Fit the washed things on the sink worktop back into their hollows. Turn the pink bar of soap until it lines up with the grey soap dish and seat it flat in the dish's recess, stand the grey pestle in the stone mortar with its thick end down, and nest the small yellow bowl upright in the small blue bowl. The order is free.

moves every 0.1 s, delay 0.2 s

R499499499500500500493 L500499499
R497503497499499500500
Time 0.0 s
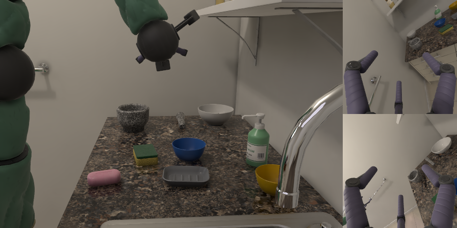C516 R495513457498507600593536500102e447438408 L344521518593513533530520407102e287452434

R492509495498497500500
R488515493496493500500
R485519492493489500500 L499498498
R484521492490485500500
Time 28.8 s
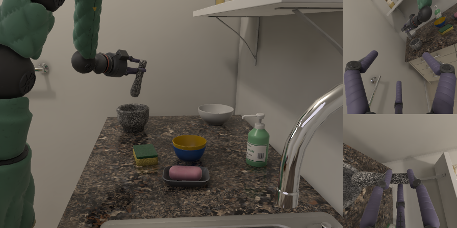C516 R469541544562517576487406532039e450456455 L344521518593514533530520407102e287452434

R484510496500494486500
R488514497500495488500
R493515497500497492500
R497513498500498495500
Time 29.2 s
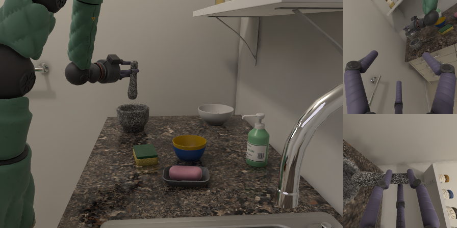C516 R463544543558506581466411531039e449461459 L344521518593514533530520407102e287452434

R499508498
hold
hold
hold
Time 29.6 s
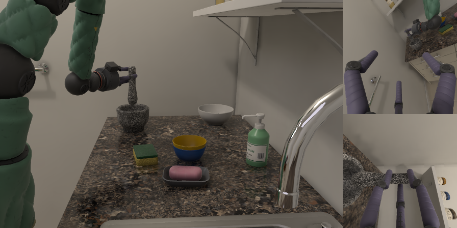C516 R461549543556503583460413530039e450467464 L344521518593514533530520407102e287452434

R499506499
R499515499
R499528498
R500534498
R500535498
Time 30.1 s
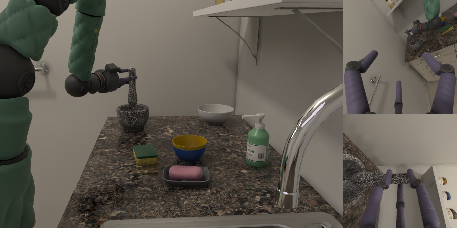C516 R461551542556503583460413530039e450469466 L344521518593514533530520407102e287452434

R500530498
R500523498
R500515498
R500507499
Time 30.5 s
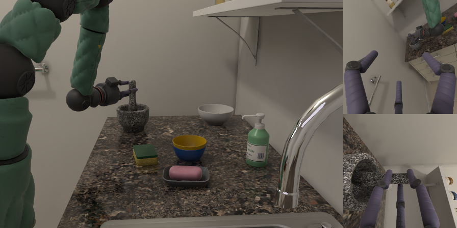C516 R461563542556503583460413530039e451479473 L344521518593514533530520407102e287452434

hold
hold
hold
hold
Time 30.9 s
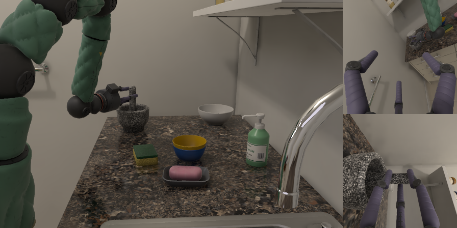C516 R461567542556503583460413530039e452483475 L344521518593514533530520407102e287452434

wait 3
R500498499
R500500499
R500502499
R500504498
R500504498
R500504499
R500498499
